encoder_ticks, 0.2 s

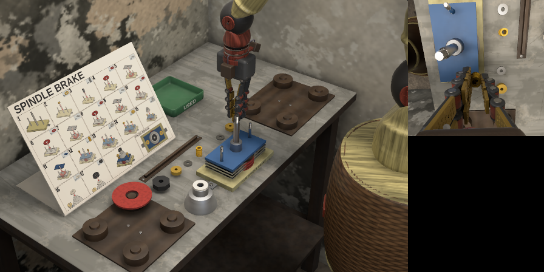R joints 22 5 38 103 0 34 -87, 464 -175 131, -1 0 -100, 91 -41 -1, 15. Torso joints 263. Base. Camera 223 1225 1072, 19 -79 -58, -97 -22 -1
2297,2106,2484,3219,2045,2435,1055,15,263,0,0,2048

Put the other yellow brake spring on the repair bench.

2282,2178,2481,3149,2048,2430,1067,9,263,0,0,2048
